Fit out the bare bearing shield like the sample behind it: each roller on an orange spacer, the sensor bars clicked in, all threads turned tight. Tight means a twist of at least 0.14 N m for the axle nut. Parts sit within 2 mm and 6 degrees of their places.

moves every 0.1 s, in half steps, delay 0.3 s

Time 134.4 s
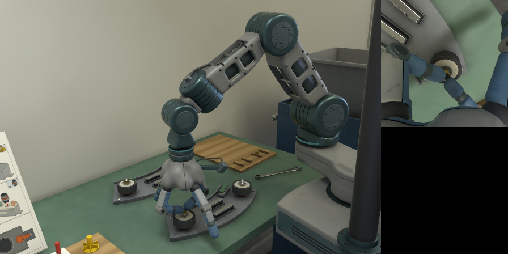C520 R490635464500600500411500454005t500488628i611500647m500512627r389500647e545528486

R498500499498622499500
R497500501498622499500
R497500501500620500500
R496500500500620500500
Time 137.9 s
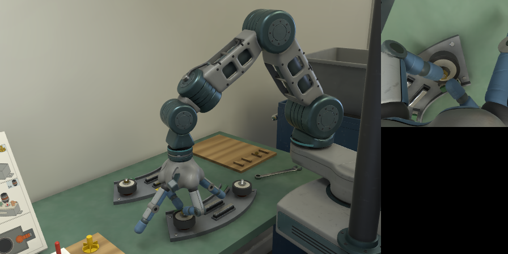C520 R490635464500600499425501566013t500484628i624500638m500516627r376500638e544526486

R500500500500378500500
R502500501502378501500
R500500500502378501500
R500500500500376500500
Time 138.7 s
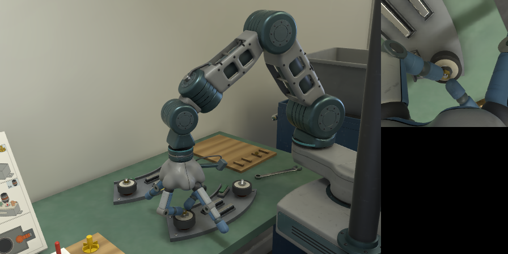C520 R490635464500600499453499412013t500484628i624500638m500516627r376500638e544527486

R501500498500378500500
R500500500500378500500
R500500500499378502500
R500500500499386502500e504508505
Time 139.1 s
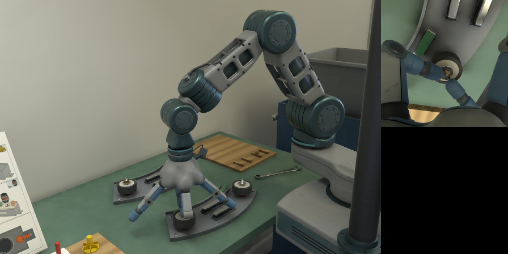C520 R490635464500600500540500408013t500484628i624500638m500516627r376500638e544527486

R500500500502428501500
R502500501502472501500
hold
hold
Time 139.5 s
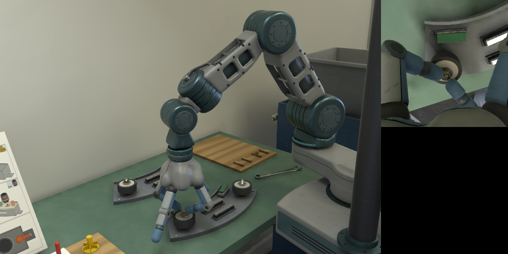C520 R490635464500600499595499468013t500484628i624500638m500516627r376500638e544528486

hold
Rt500505500m500495500
hold
Rt500505500m500495500
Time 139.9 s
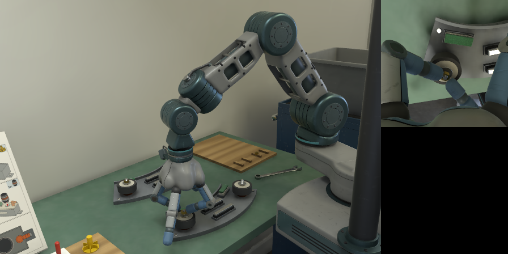C520 R490635464500600500596500474013t500484628i624500638m500516627r376500638e545528486

Rt500505500m500500499
Rt500501499m500498498
Rt500501498i498500502m500497497r502500502
R500500500500528500500i496500504r504500504
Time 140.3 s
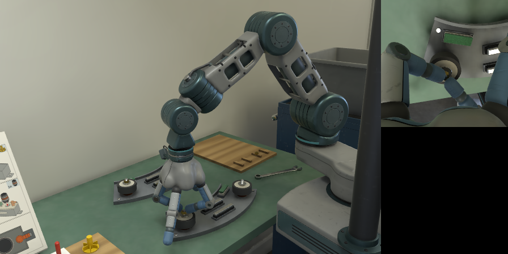C520 R490635464500600500596500473005t500489628i624500638m500513629r376500638e545528486

R500500500500574500500i495500505r505500505
R500500500498608499500
R500500500498622499500i497500503r503500503
R498500499500624500500
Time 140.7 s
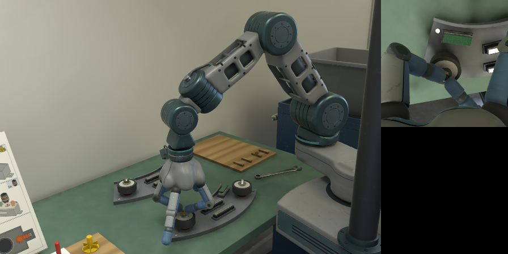C520 R490635464500600500591500459005t500489627i622500640m500513628r378500640e545528486

R498500499500622500500
R500500500500622500500
R500500500498622499500
R500500500499622497500
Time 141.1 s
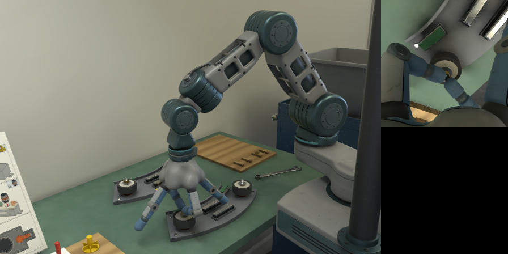C520 R490635464500600500527500404005t500489627i618500644m500513628r382500644e545527486

R500500500499622497500
R498500499500622500500
R498500499500622500500e500506500
R498500499500622500500
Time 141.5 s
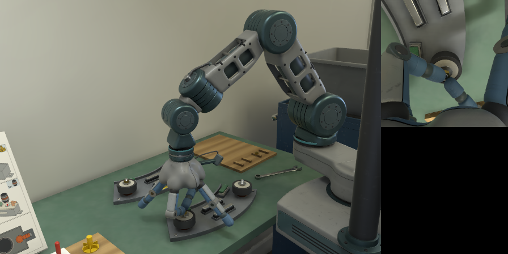C520 R490635464500600500442500419005t500489628i618500644m500513628r382500644e544527486

R497500501500622500500m500499499
R497500501498624499500
R497500501498624499500
R497500501500622500500t500502498
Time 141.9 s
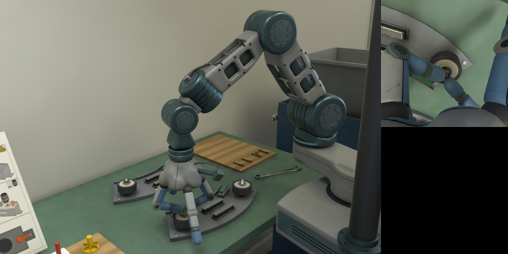C520 R490635464500600500400500495005t500488628i618500644m500512627r382500644e544527486

R496502500500622500500m500499499
R496502500500622500500
R498500504500622500500
R499500502500624500500
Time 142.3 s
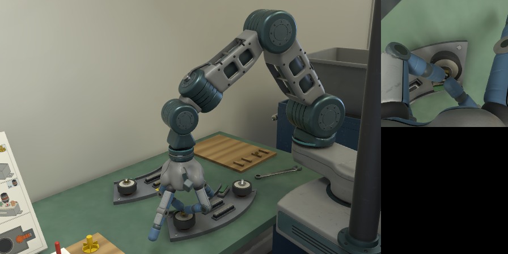C520 R491635464500600500434500575005t500488628i618500644m500512627r382500644e544526486

R499500502500624500500e502502501
R499500502498622499500t500502499
R499500502498622499500m500498499
R499500502500596500500
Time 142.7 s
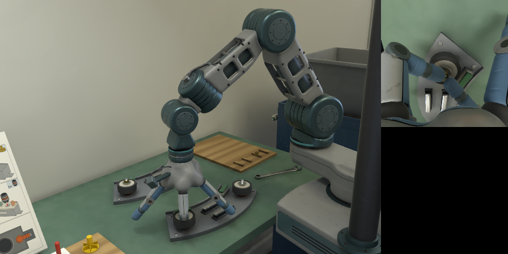C520 R490635464500600500518500598005t500488628i618500644m500512627r382500644e544526485

R500500500500548500500
hold
hold
hold
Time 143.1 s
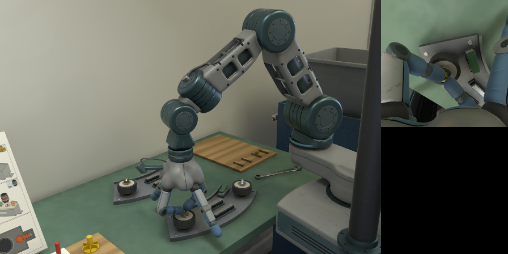C520 R490635464500600500581500559005t500489628i618500644m500512628r382500644e544526485

Rt500501499m500499499
Rt500500499m500500499
Rt500498500m500502500
Rt500496500m500504500
Rt500495500i501500499r499500499
Rt500497500i503500497m500502500r497500497
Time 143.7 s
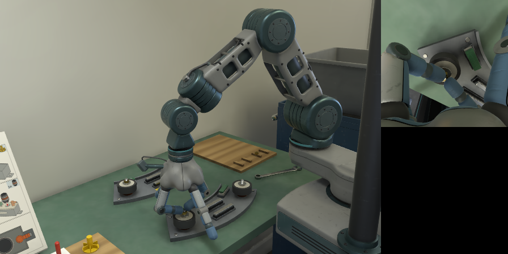C520 R490635464500600499582500558006t500488627i618500644m500513627r382500644e543526486

Ri505500496r495500496
Ri505500496r495500496
R500500500500474500500
R500500500500426500500i502500498r498500498
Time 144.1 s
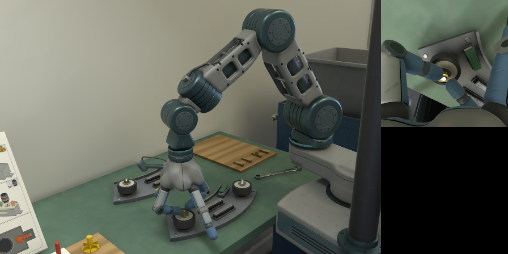C520 R490635464500600499581500558013t500484628i620500642m500516627r380500642e543526485

R500500500500390500500i502500498r498500498
R500500500500380500500
R500500500499378502500i501500499r499500499
R500500500499378502500
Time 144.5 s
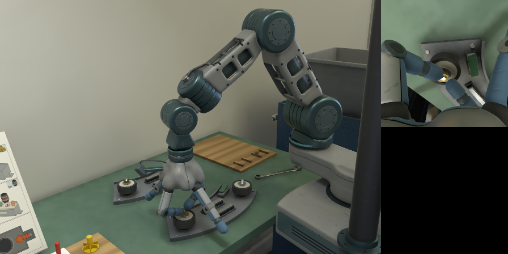C520 R490635464500600499547500588013t500484628i623500639m500516627r377500639e543526485

R502498501502378501500
R500500500502378501500e504508502
R500500500500376500500
R502500501500378500500
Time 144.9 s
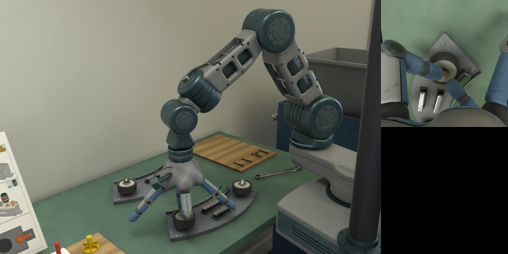C520 R490635464500600500461500592013t500484628i624500638m500516627r376500638e544526486

R500500500500378500500
R500500500500378500500
R502500501500378500500
R500500500500378500500
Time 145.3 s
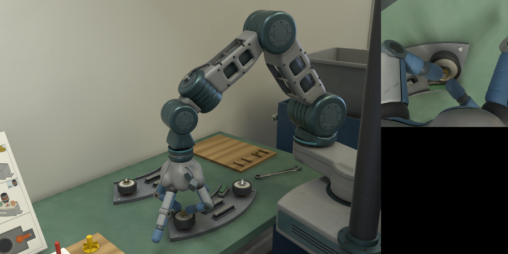C520 R490635464500600500403500526013t500484628i624500638m500516627r376500638e544527486

R498500499502378501500
R500500500501378503500
R501500498500378500500
R500500500500378500500
